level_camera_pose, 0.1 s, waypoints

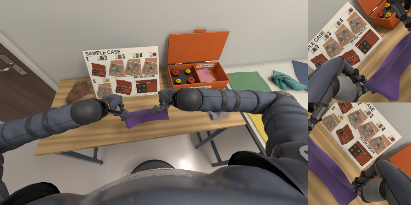R 46 492 286, -1 100 0, -40 0 92, 0, tips 16 40 124, 25 50 126, 6 47 124, -10 43 56, -22 42 50. L -155 492 257, 0 100 0, -14 0 -99, 0, tips 17 -35 124, 25 -49 125, 6 -46 125, -10 -43 56, -22 -42 51. Base. Head -8 58. Camera 1526, 0 85 53, 100 0 0
R512623321499600500460500592000t500500500i500500500m500500500r500500500l500500500 L461623314500600500486500401000t500500500i500500500m500500500r500500500l500500500 B500500500 E500500

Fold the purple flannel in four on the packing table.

Rt505542475i491477488m498482488l501500501 Lt504458477i491520489m497519487l501500500 E500497
